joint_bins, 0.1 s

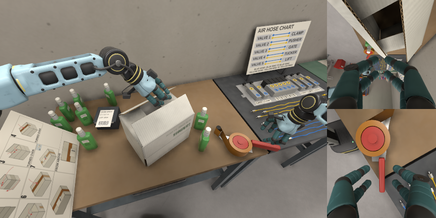R joints 44 65 -53 66 88 -76 8, 484 -478 120, 5 20 -98, 97 -26 0, 48, tips 19 -32 131, 19 32 131, -19 32 131, -19 -32 131. L joints 94 37 -96 94 -71 49 64, 528 -2 319, 14 -62 -77, 97 22 0, 12, tips 18 14 131, 19 -14 131, -19 -13 131, -19 14 131. Torso joints 866. Base. Head 0 49. Camera 132 -1 704, 66 0 -75, 0 -100 0

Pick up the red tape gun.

127 127 128 127 128 129 128 110 128 128 128 128 128 128 128 128 128 128 128 128 128 128 128 129 128 128 128 27 128 128 128 128 128 128 128 128 128 128 128 128 128 128 128 128 128 128
